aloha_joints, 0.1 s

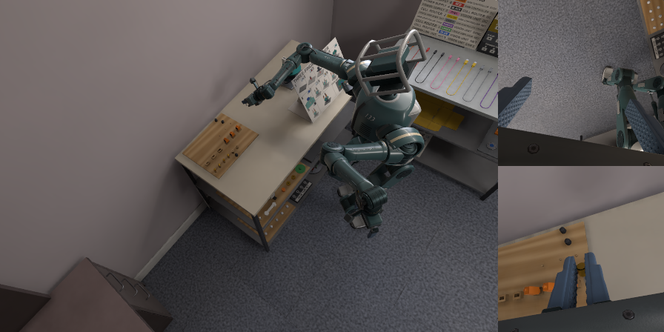R joints 94 55 -99 93 42 -78 -79, 612 -410 211, 57 -50 -65, -75 -64 -17, 11. L joints 104 -7 62 100 69 115 79, 314 475 379, 0 0 -100, 0 -100 0, 110. Torso joints 374. Base. Camera 650 829 1548, 2 -52 -85, -97 21 -15
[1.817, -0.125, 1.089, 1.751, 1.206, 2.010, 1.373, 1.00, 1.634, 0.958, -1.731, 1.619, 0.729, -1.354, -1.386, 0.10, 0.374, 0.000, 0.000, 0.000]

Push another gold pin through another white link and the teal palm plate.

[1.816, -0.126, 1.090, 1.753, 1.206, 2.009, 1.372, 1.00, 1.654, 1.119, -1.698, 1.738, 0.779, -1.425, -1.349, 0.06, 0.374, 0.000, 0.000, 0.000]
